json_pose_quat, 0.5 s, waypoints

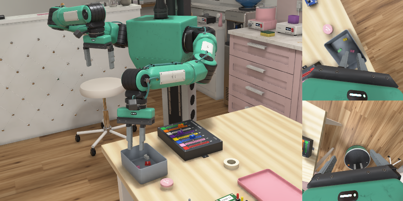R 578 -1 1047, 0 0 -100, 0 -100 0, 110. L 862 346 887, 25 7 -96, 29 -96 1, 27. Camera 1659 914 1414, -79 -50 -36, -51 86 -6
{"right": {"position": [0.578, -0.001, 1.047], "rotation": [0.001, 1.000, 0.000, -0.001], "gripper": 0.110}, "left": {"position": [0.862, 0.346, 0.887], "rotation": [0.017, -0.980, -0.148, -0.132], "gripper": 0.027}}

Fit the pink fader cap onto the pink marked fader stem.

{"right": {"position": [0.578, -0.002, 1.046]}, "left": {"position": [0.863, 0.345, 0.818], "rotation": [0.017, -0.980, -0.146, -0.133]}}
